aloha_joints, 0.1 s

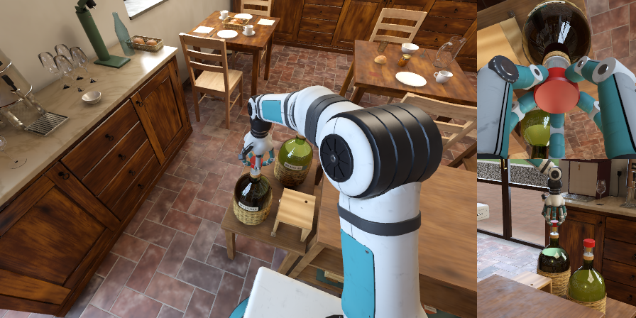R joints -36 31 93 0 56 15, 523 342 403, 0 0 -100, 93 36 0, 42, tips 0 -28 146, 27 -9 146, 17 24 146, -17 25 145, -28 -9 145. Torso joints 719. Camera 14 217 1040, 60 23 -77, 37 -93 0
[-0.634, 0.540, 1.623, 0.002, 0.973, 0.266, 0.27, 0.000, -0.028, 0.146, 0.027, -0.009, 0.146, 0.017, 0.024, 0.146, -0.017, 0.025, 0.145, -0.028, -0.009, 0.145, 0.719]

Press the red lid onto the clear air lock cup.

[-0.633, 0.555, 1.629, 0.004, 0.954, 0.265, 0.17, 0.000, -0.004, 0.133, -0.004, 0.003, 0.126, -0.001, -0.006, 0.125, 0.002, -0.003, 0.126, 0.003, 0.001, 0.126, 0.719]
